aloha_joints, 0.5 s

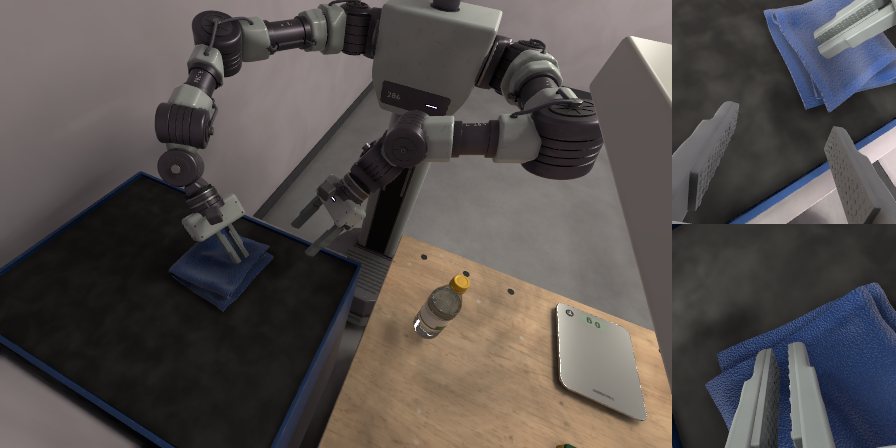R joints 92 39 -113 66 -36 35 -120, 661 -195 40, 19 62 -76, 96 -30 0, 10. L joints 97 14 -106 106 -43 -31 -47, 580 -90 94, 54 -45 -71, -64 -77 0, 70. Torso joints 803. Camera 934 97 613, -62 -21 -76, -41 91 9
[1.699, 0.247, -1.856, 1.847, -0.750, -0.544, -0.820, 0.67, 1.613, 0.674, -1.974, 1.158, -0.630, 0.610, -2.089, 0.10, 0.803]

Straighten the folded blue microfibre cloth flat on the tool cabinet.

[1.700, 0.246, -1.856, 1.849, -0.752, -0.546, -0.817, 0.67, 1.559, 0.507, -2.021, 0.816, -0.601, 0.758, -2.096, 0.07, 0.803]
